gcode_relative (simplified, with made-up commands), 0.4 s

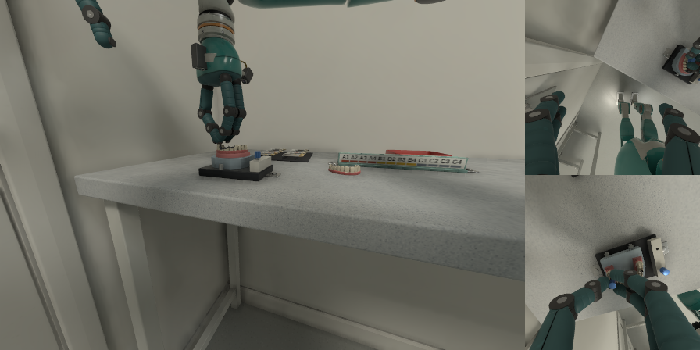R 527 33 71, 0 1 -100, -66 -75 -1, 1, tips 0 -12 145, 12 5 145, -12 8 146. L 451 231 192, 0 0 -100, 0 -100 0, 126, tips 0 75 145, 12 -74 147, -12 -74 147. Base. Camera 186 -9 78, 96 -10 -24, -11 -99 0

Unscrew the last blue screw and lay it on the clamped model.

T1 G91 G1 X0.0 Y0.0 Z0.0 A0.1 B0.2 C0.1 S14.7
T1 M100 (thumb) 0.0 -2.2 0.8
T1 M100 (index) 0.0 2.6 0.1
T1 M100 (middle) 0.0 2.7 -0.1
